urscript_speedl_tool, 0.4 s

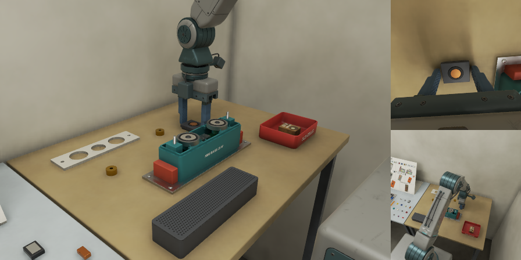R 4 320 762, 0 100 0, 77 0 -64, 60. Camera 1138, 1 41 91, 100 -2 0

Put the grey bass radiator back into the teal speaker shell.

speedl(in_tool([0.000, 0.000, -0.032, 0.00, 0.00, 0.00]), a=5)
rq_move(154)
